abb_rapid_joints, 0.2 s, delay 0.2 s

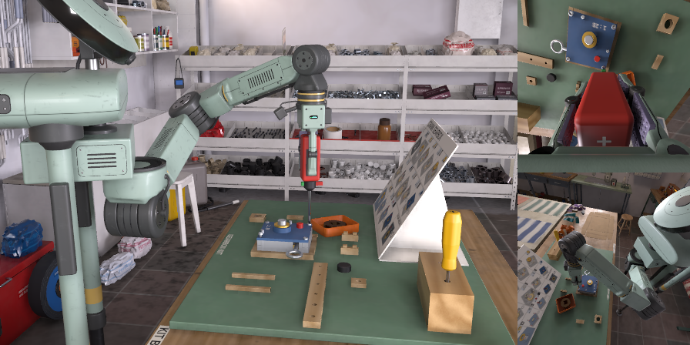R joints -69 114 61 101 59 111 142, 628 82 205, 0 0 -100, 11 99 0, 42. Torso joints 603. Base. Camera 269 -1188 502, 18 96 -23, 98 -18 -1
MoveAbsJ [-69.2,114.4,61.3,100.7,58.7,110.5,142.4], vmax, fine, tool0;
g_MoveTo 41.6;
Set_torso [603.0];
Set_base [0.0,0.0,0.0];

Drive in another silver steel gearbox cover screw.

MoveAbsJ [-69.1,113.9,61.9,101.3,58.9,110.4,142.9], vmax, fine, tool0;
g_MoveTo 32.0;
Set_base [-0.1,0.1,0.0];
